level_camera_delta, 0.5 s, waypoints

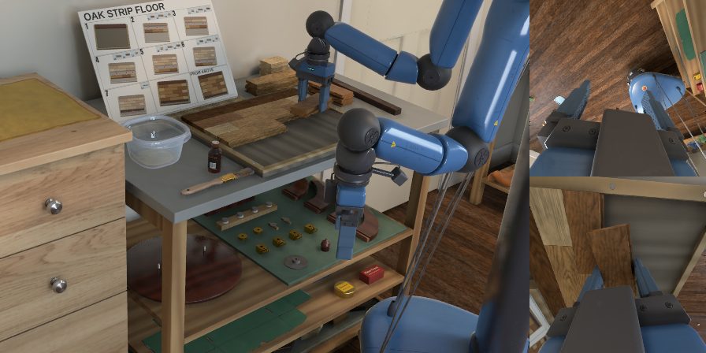R 185 761 1969, 1 100 1, 83 0 -56, 56. L 200 738 1223, 0 100 0, 7 0 100, 94. Base. Camera 1626, 3 45 89, 100 -7 0

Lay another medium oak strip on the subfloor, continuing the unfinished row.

R487512461499528501490 L500500500 B500500500
